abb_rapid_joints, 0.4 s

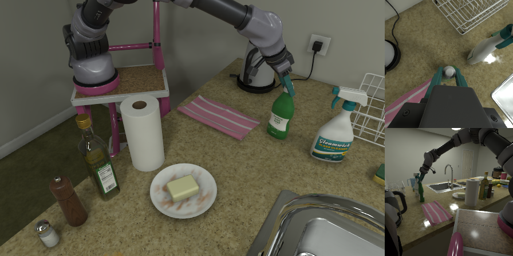R joints -27 48 51 88 -45 39 -20, 550 568 199, -3 50 -87, 100 6 0, 30. Camera 1235 130 683, -74 13 -66, 17 99 0
MoveAbsJ [-27.0,48.4,50.9,87.5,-44.7,39.4,-20.5], vmax, fine, tool0;
g_MoveTo 30.2;

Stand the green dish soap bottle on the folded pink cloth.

MoveAbsJ [-27.0,47.2,51.4,86.7,-44.1,41.3,-21.0], vmax, fine, tool0;
g_MoveTo 19.9;
